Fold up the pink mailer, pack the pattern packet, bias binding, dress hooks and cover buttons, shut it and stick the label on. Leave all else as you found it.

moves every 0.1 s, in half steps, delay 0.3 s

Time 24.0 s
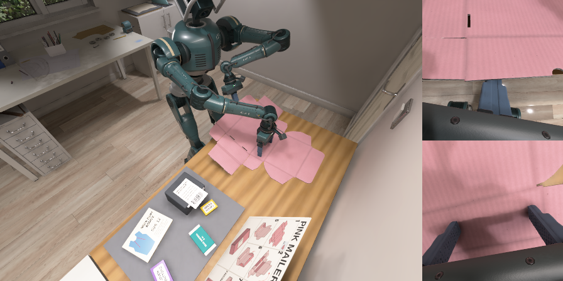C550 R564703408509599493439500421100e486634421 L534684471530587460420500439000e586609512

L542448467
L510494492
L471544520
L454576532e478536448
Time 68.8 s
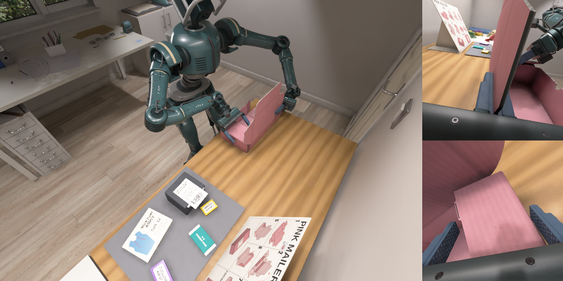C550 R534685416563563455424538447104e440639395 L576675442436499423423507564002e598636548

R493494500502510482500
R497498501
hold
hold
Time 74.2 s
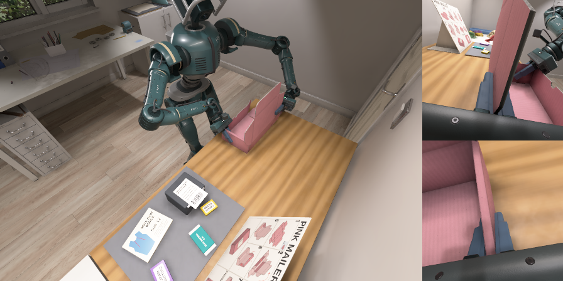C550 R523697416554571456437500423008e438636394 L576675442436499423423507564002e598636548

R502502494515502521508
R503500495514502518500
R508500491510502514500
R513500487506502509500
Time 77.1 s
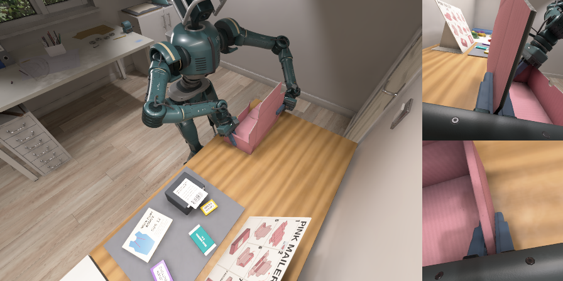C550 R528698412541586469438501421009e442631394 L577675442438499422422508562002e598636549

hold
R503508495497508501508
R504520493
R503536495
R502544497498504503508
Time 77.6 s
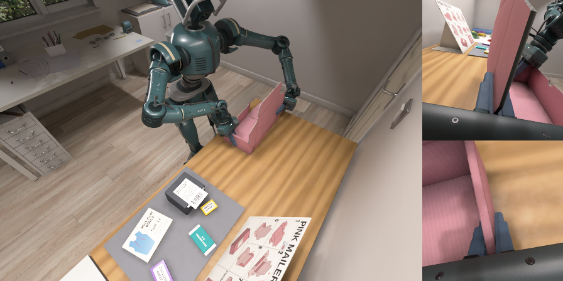C550 R528698412541586469439501421009e442631394 L577675442438499422422508562002e598636549

R500546496
hold
R502536497496504500500
R503538495
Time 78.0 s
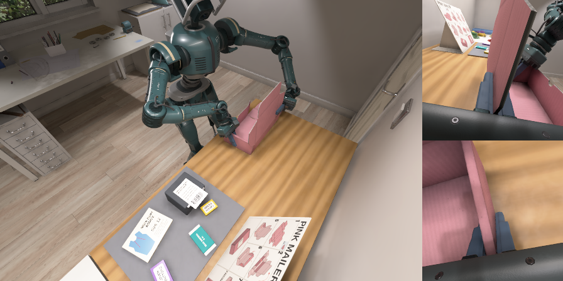C550 R528700412540586469438501422011e442632394 L577675443438499422422509562002e598636548

hold
hold
R503538495
hold
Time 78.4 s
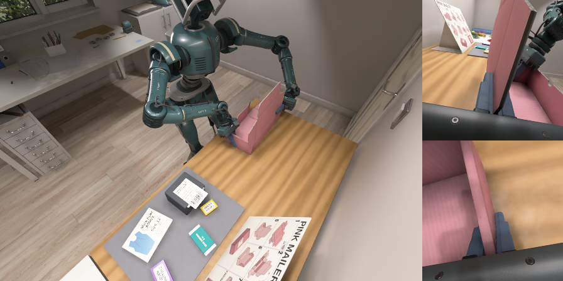C550 R528700412540587470438501422010e442632394 L577675443438499422422508562002e598636549

hold
L502504497500500500500
R503538495
hold
hold
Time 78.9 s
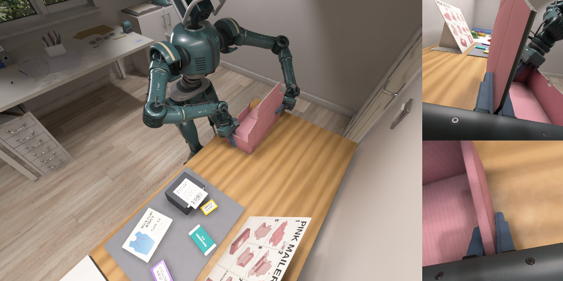C550 R528700412539587470438501422010e443632394 L577675443438499422422508562002e598637549

R500524496499502502490 L502504497502502501522
R498510496502500504500 L504504498
L506498509500506500500
L507492519
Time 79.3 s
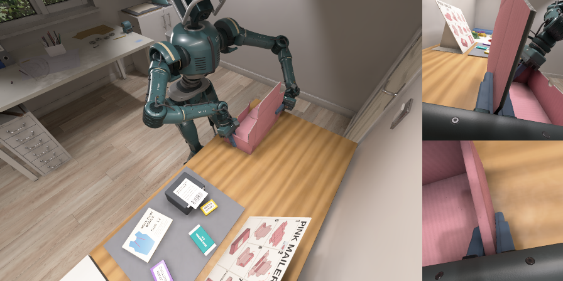C550 R528700412539587470438501422010e443632394 L577675443438499421421508561007e598637549

L507492516
R496510495500502500500 L504498505503500502500
R478510474 L500504493514494509500
R460510451500504500500 L495508485523488517500
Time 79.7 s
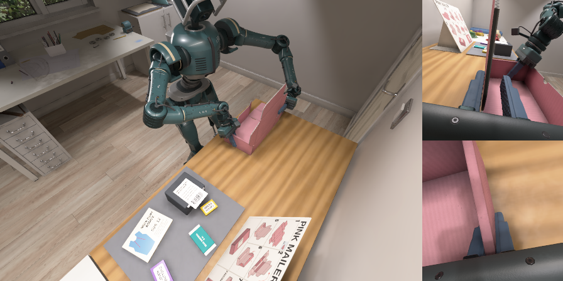C550 R528700412538588471438501421009e442632394 L578674445436499423423508563024e599636550

R446508440500504500500 L493508481529486521500
R446508440 L493508481531486522500
R447508438500504500500e432486507 L495508482531486522500
R447508438e437486510 L495508482531486522500
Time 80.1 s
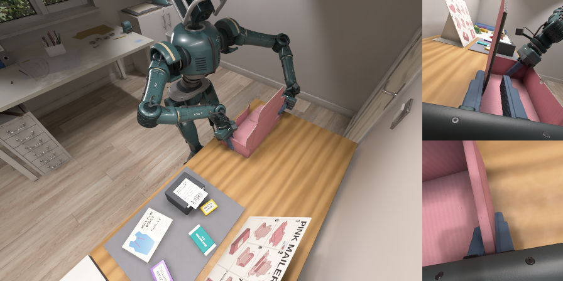C550 R521701404537588471437501422009e433631394 L577675443441505419419492558024e599634551

R445508437e442488513 L493508481531486522500
R446508440499502502500 L493508481529484521490
R446508440 L495510482530484519500
R448508444500504500500 L495510482532486520487
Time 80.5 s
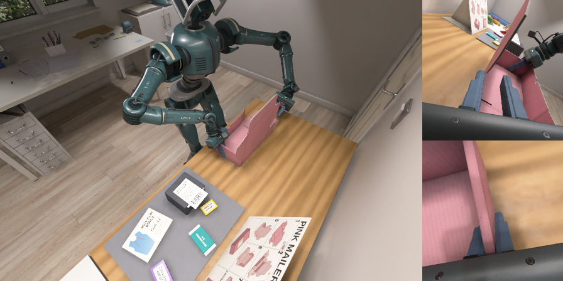C550 R511701392537588470436501423009e420628396 L576677439448515416417467545024e599629550

R465508462 L496508481529486521500
L496508481529486521495
L495508482529486521500
L493508481531486522500
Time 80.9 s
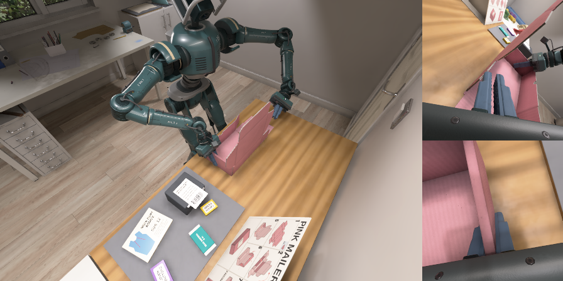C550 R502701382536588470434501425009e411626399 L575678436454527415420446526004e600624546

L493510481531486522500
L496510481532486520500
L499516483530486519500
L502522485528486520500
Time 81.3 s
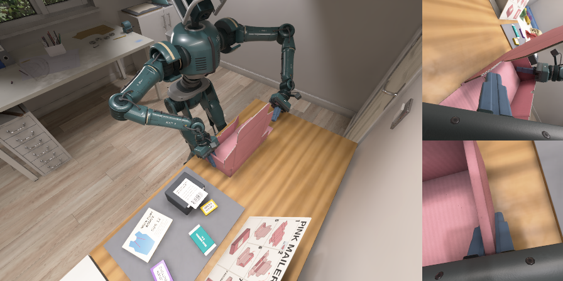C550 R502701382536588469434501425009e411626399 L573680432458539418428431505000e599616539

L504530486526486519500
L505530484527488517500e484484457
L505528484527488517500e484490457
L506526487524488518500e485494460
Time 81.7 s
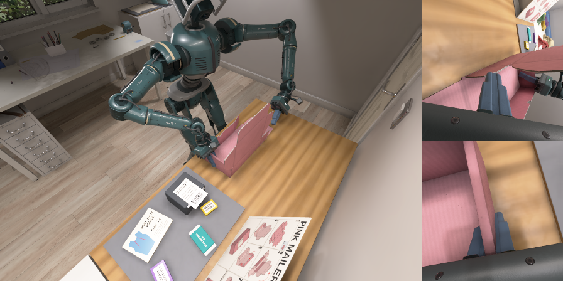C550 R501701382536588469434501425009e411626399 L573684429460549423439423483000e596609530

L503516492516492512500e490494475
hold
hold
L500502500
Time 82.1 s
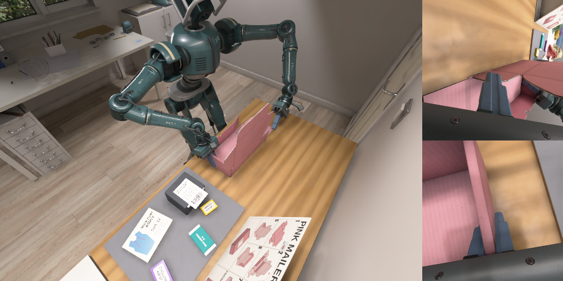C550 R501701381536588469434501425009e411626399 L574689426459557429450421465000e593607522

hold
hold
L500500500
L497500501
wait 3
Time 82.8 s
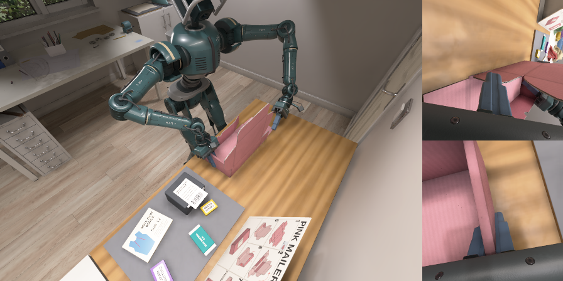C550 R501701381536588469434501425009e411626399 L574689427459557429450421465000e593607522

L484514480500502500500e496518483
L466526464500504500500e491530469
L454532464499506497500e492534471
L458524476495504492500
L455516500486504484500
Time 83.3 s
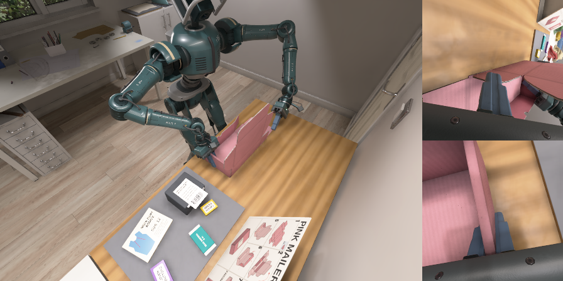C550 R501701381536588469434501425009e410627399 L572691425458557430449421466000e592610519

L452506517480502476500
L452502520487496473500
L453500511495492473500
L455500500509490475500
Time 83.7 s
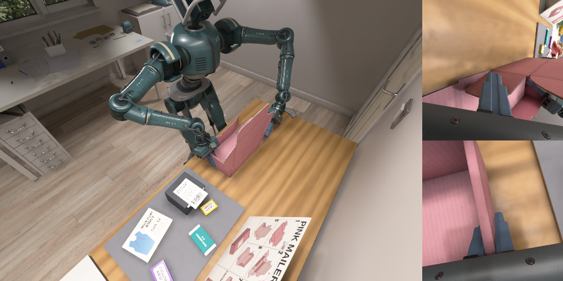C550 R501701381536588469434501425009e411626399 L562695422461556427442423472000e594618522

L459500493518486476500
L464498487522482476500
L467500481522482476500
L473500476524482477500e441444418
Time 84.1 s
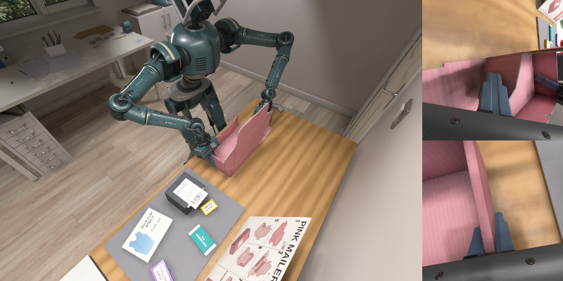C550 R501701382536588470435501424009e410626399 L553695423477562425430436469000e593617519

L478500472522482476500e434456421
L481500467522482476500e434472428
L485502464523482474500e432488431
L491500461522482476500e432498436
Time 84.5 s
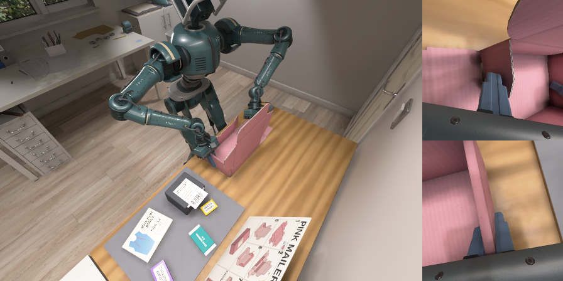C550 R501701381536588470435501424009e410627399 L547695420498575434426455450000e581607503

L497500460521482478500e438512444
L505500454518486483500e452530456
L514502452512492489500e468540468
L513502468506496494500e485530483
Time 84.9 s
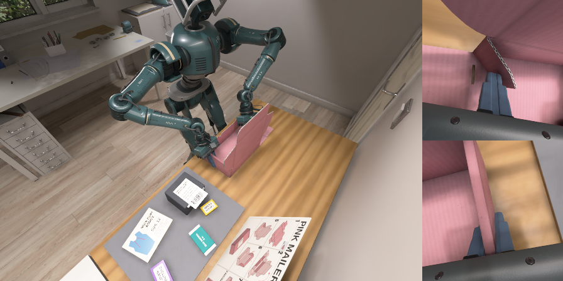C550 R501701381536588469434501425009e411626399 L544695412520583448427478435000e567606489

L504494490e499510497
L494460513e516480515
L486426529
L477416547503500507500
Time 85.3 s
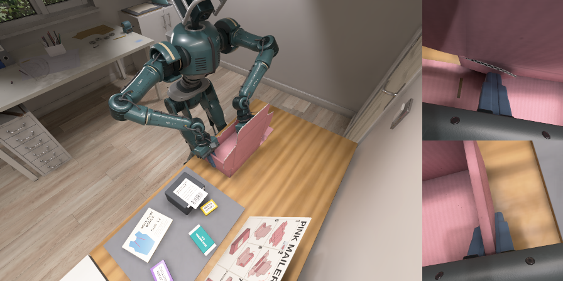C550 R501701381535588469434501425009e411627399 L546695405529585457430489430000e563611486

L468428562509500513500
L458456578512500515500e528456539
L450480587513500517500e524468534
L447498592513500517500e523478531
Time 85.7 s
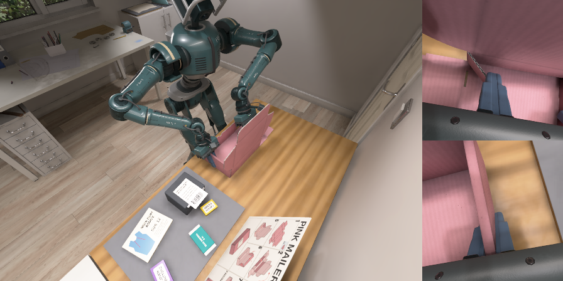C550 R501701381536588469434501425009e411626399 L542681412527587458430487430000e569602492

L446502594513500517500
L446504594513500517500
L448508590514500518500
L456532581514500518500e518512513
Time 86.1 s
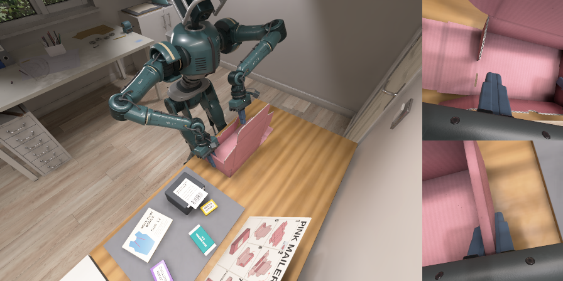C550 R501701381536588469434501425009e411627399 L532677430516592465431485429000e574596498

L467560564514500516500
L484586533508500510500
L505594508
L527568498
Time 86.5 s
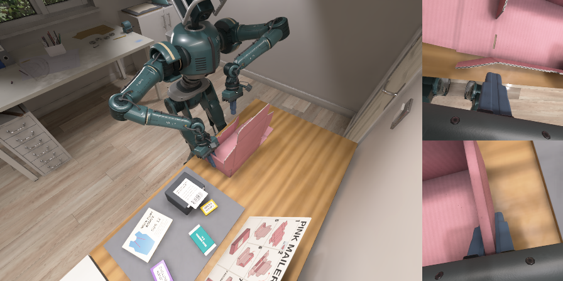C550 R501701381536588469434501425009e411627399 L522681448505596473433484428000e577599501

L544532497
L556506490e524496529
L557496477501500503500e519496526
L552494459502500504500e510502514
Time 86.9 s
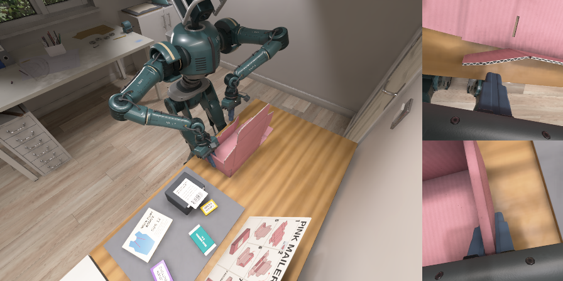C550 R501701381536588469434501425009e411627399 L525696450502597476433483427000e580608501

L539494449504500505500e499508497
L522494438506500506500
L506494435507500507500
L486496437510500511500
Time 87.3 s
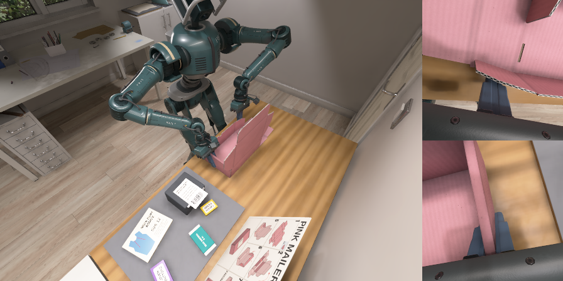C550 R501701381535588469434501425009e411626399 L535696444500597477434483427000e583608504

L469498440510500514500
L453502454510500514500
L442504468509500513500
L435504487506500509500
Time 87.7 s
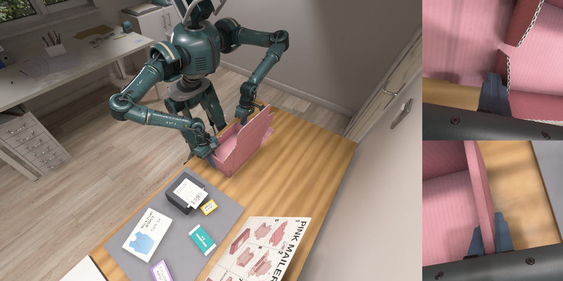C550 R501701381535588469433501426009e411626399 L535695432494598484435484426000e578613497

L438506501506500506500e471504475
L459504505
L485494502
L502456501
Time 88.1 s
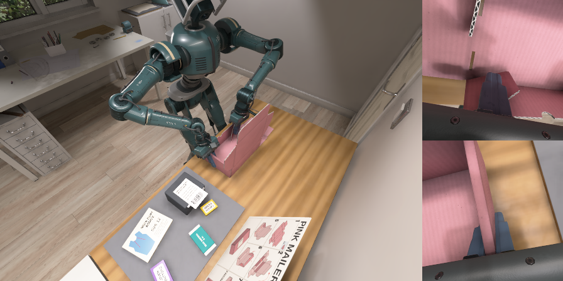C550 R501701381536588469434500425009e411626399 L523695427486598490436483425000e571617490

L517418503
L543410518501500498500
L566436534506500494500e536454544
L582472547507500493500e542470550
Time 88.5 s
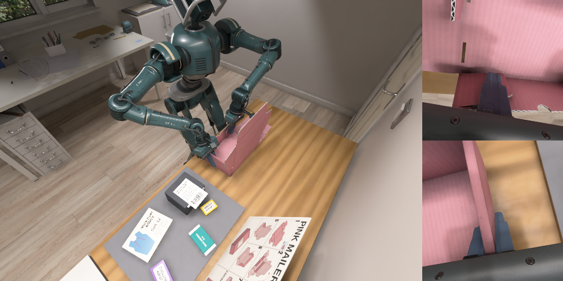C550 R501701382537588471436502423009e410627399 L521690427486599491436483425000e572612492

L590500556507500493510e546482558
L594516561507500493509
L594518561508500491516
L594518561508500491500
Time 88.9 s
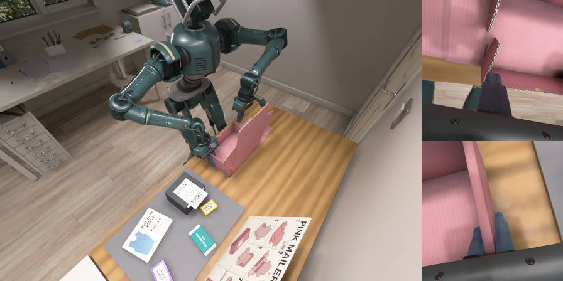C550 R501701381536588470434501424009e411626399 L535679435489599493435488425000e581606502

L594520561506500490508
L589532561506500490500e529500556
L581546556508502491500
L559570545507500493500
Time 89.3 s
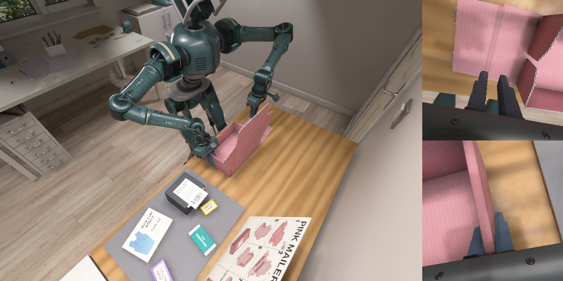C550 R501701381536588470434501425009e410626399 L555682447495600498435495424020e589606515

L538586533504500493500
L520574520
L508544505
L501518498
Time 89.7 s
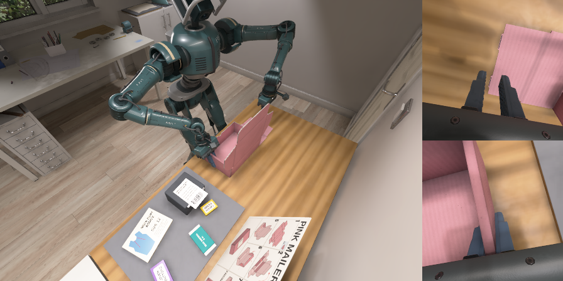C550 R501701381536588470434501425009e411626399 L569694458501600502435503424020e593611522

hold
hold
hold
L500500500
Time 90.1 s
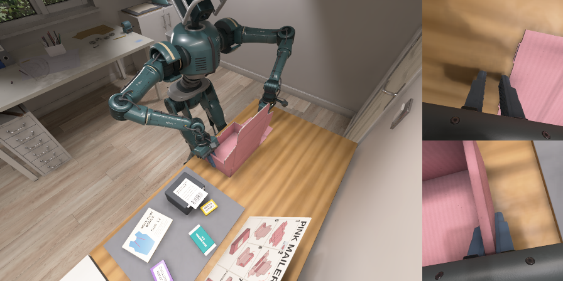C550 R501701381536588470434501425009e411626399 L571702460503600503434504425020e594614522

L500502504
L501504506
L501508503
L500512500
L500514500
L500514500
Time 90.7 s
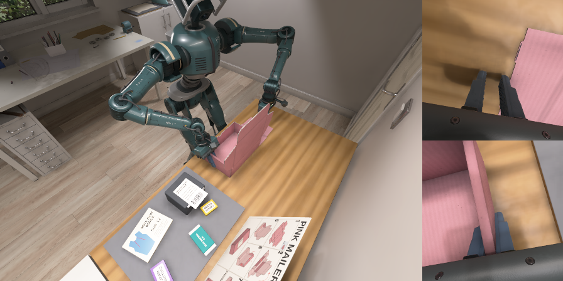C550 R501701381536588470434501425009e411626399 L571703461503600502434504425020e594615522

L501512498
R500500500500500500500 L500500500
hold
hold
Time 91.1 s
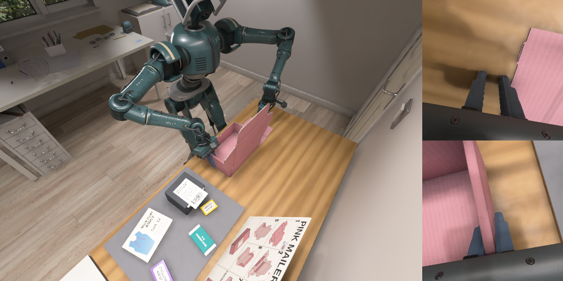C550 R501701381536588470434501425009e411626399 L571705461503600502434504425020e594616522

hold
hold
hold
L501500498
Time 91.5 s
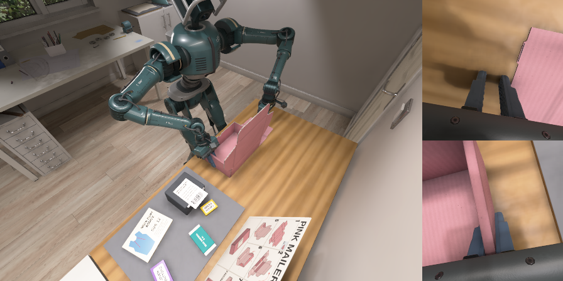C550 R501701381536588470434501425009e410626399 L571705461503600503434504425020e594616522

L499500497
L498500496
L496500495
L494500494
L494500494
L496500495
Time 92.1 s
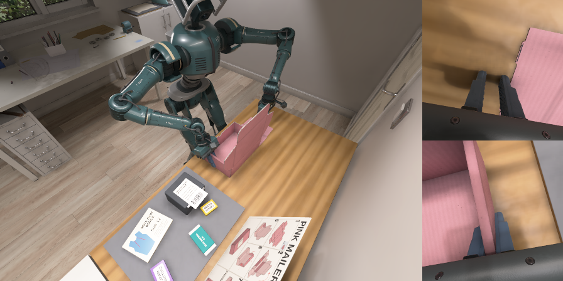C550 R501701381536588470434501425009e410626399 L571705460503600503434504425020e594616521

L496500495
L494500491
L492500490
R502500501 L501500503
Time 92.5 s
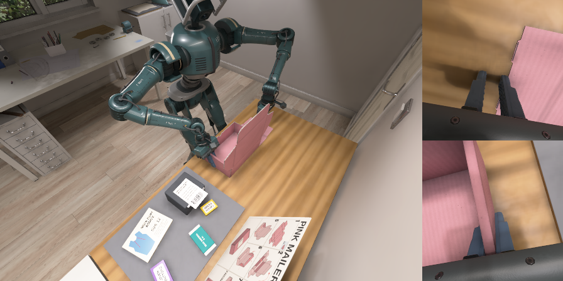C550 R501701381536588470434501425009e410626399 L570705459503600503434504425020e593616520

hold
hold
hold
hold
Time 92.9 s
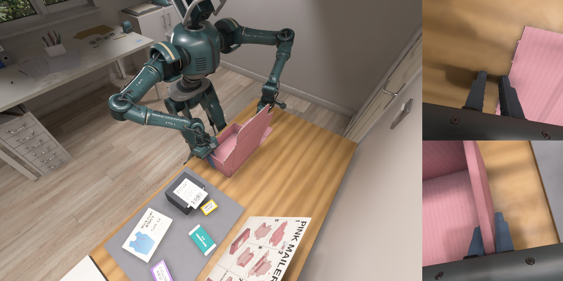C550 R501701381535588469434500425009e410626399 L570705459503600503434504425020e593616520

hold
L498500496502502501500
L496500495501502503500
L496498495497502505500
L496494495493502507500
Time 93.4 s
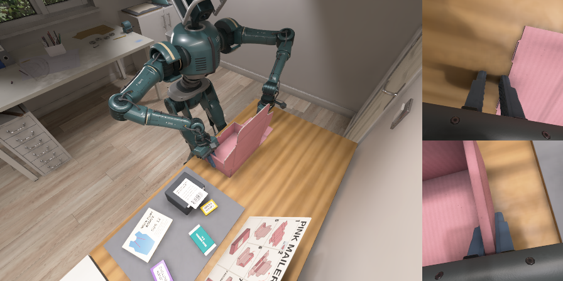C550 R501701381536588470434501425009e410626399 L570705459503600503434504425020e593616520

L495488497489500510500
L493482496485500512500
L493476493482500514500
L493474493482502514500
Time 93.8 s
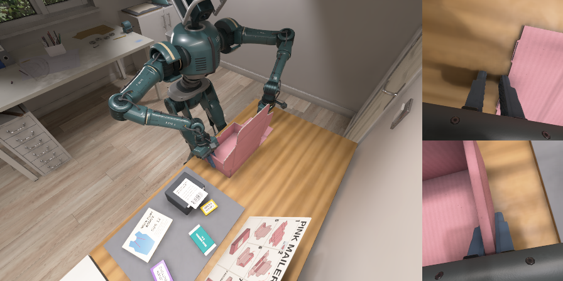C550 R501701381535588469434500425009e410626399 L570703459499600500433499425020e594616523

L489472491483500515500
L489472491486500515500
L491480492489500510500
hold
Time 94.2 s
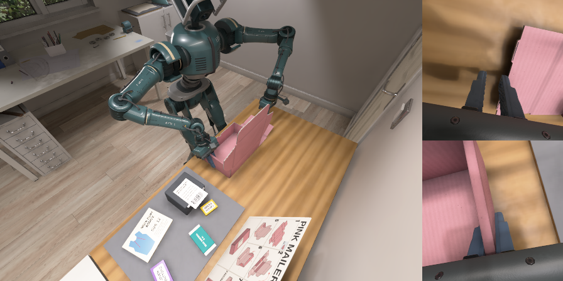C550 R501701381535588469434500425009e410626399 L569698458489599488434484426020e597617531

hold
hold
L483492482493502507507
L471482470488502511515
L467480465486500515500e499502494
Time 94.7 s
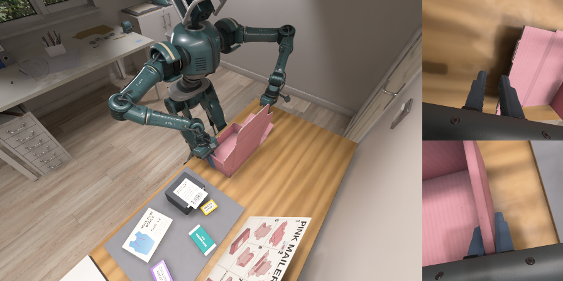C550 R501701381535588469434500425009e410626399 L568696457486598484435479427020e598617533

L468486468483500515514
L477490476483500515500
L483490482483500515509
L485490483483500515500
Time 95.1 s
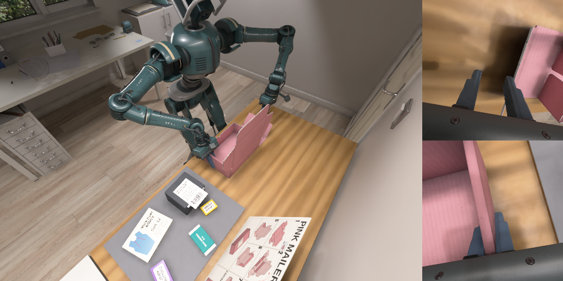C550 R501701381535588469434500425009e410626399 L564692452478595477437468429039e598617533

L485492483483500515510
L483492482483502515500
L483492482483500515511
L480492476483500513500
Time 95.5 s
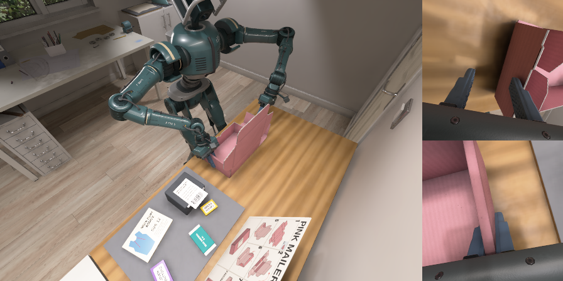C550 R501701381535588469434500425009e410626399 L560690448468588465442453434056e599621537

L473494471484500514512
L471494467483500515500
L471494467484500514505
L469494466485500512500e496514481
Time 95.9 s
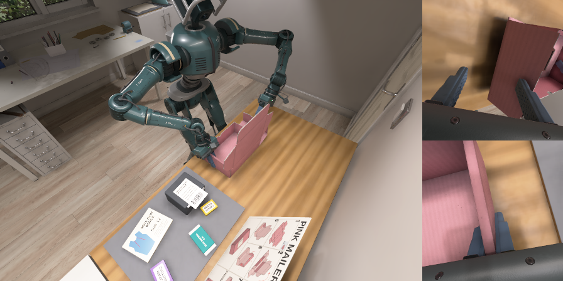C550 R501701381535588469434500425009e410626399 L556688444460580455447440440076e599626538

L467492463489500510500e494510472
L467492463493500507500
L465492462494502506497
R500500500 L463494460
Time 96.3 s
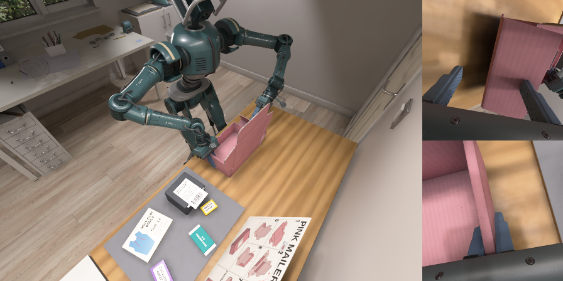C550 R501701381536588470435500424009e410627399 L550687437452570447454428447085e598630535

L465496459498500499494
L465496459
L467498463502500497494
L475502475510500488500e482464446
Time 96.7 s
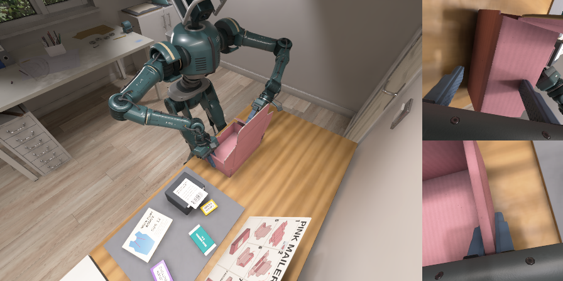C550 R501701381536588470434501424009e410626399 L542685428449566445456425450078e595631526

L490510489518498476494
L498510496523498467500
L498512499523498467496
L498512499523498467500
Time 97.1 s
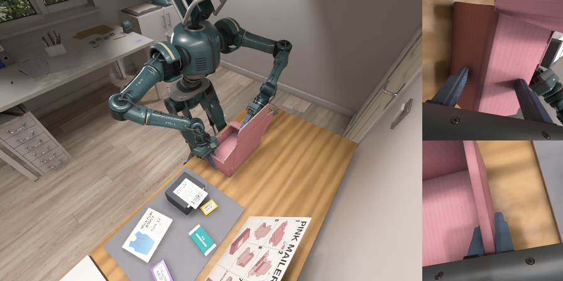C550 R501701381535588470434500425009e410627399 L537685422454572448452430447066e592625516

L500512500521496466496
L500512500520496465500
L500512500520496465497e452458449
L502514501520494465500e446464447
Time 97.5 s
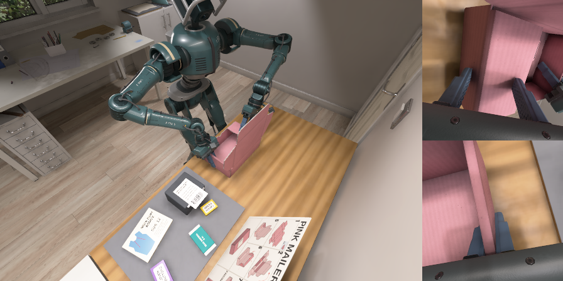C550 R501701381535588470434500425009e410627399 L536687422474588460439453437058e585614505

L500512500519492467500e441472447
L502512501517492466500
L503512499512492465495
L508522498502494466500
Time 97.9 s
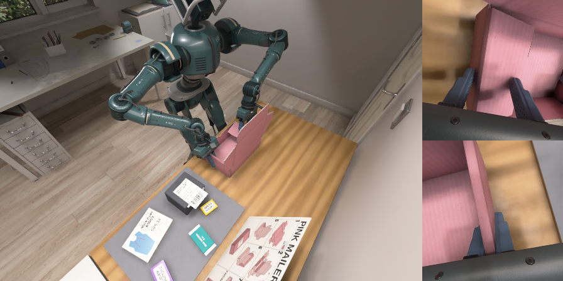C550 R501701381536588470434501425009e410626399 L536690422498596472432478430054e574607494

L511530493490496468490
L519538493479500470500e480516483
L517540492477502473485e498534492
L515530498485500483500e505532496
